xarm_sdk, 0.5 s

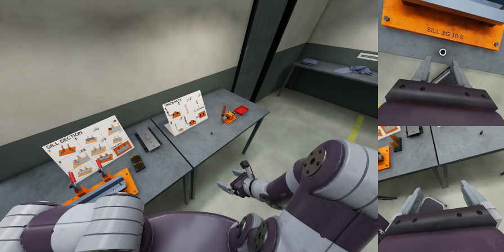R 293 -175 1111, 55 41 -73, 59 -81 -1, 94. L 116 423 927, 32 29 -90, 66 -75 -1, 48. Base. Camera 22 3 1708, 73 2 -69, 3 -100 0
right.set_servo_cartesian([293.1, -175.4, 1111.0, -179.6, -43.0, 35.9])
right.set_gripper_position(850)
left.set_servo_cartesian([116.2, 423.5, 927.1, -179.6, -25.5, 41.2])
left.set_gripper_position(436)
base.move(0.0, 0.0, 0.0)

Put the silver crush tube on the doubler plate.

right.set_servo_cartesian([293.3, -175.2, 1111.0, -179.5, -42.9, 35.9])
left.set_servo_cartesian([139.3, 441.1, 893.5, -179.7, -25.5, 41.2])
